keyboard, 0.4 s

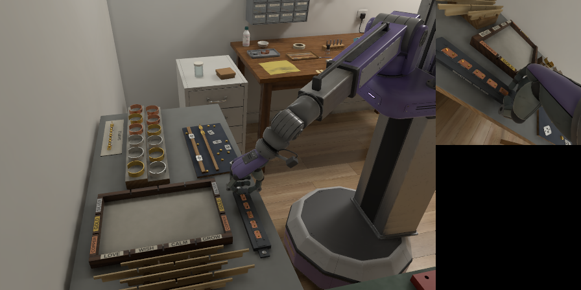R 69 633 685, 0 100 0, -98 0 -20, 4, tips 17 31 103, 18 64 104, 6 36 86, -9 31 78, -18 32 69. Base. Camera 652, -1 56 83, 100 1 0

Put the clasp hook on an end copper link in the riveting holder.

> a2 r4 w4 z3
